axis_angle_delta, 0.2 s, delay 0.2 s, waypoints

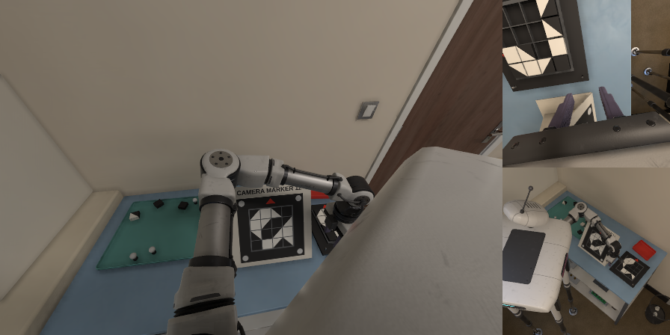R 297 -479 122, 0 -1 -100, -87 49 0, 47. Base. Head -40 37. Camera 236 -57 665, 61 -52 -60, -65 -76 0

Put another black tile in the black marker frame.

position: 4.1 11.2 3.4; rotation: 0.58 0.05 0.82 1.2
base: 0.0 0.0 0.0
head: 0.6 0.1
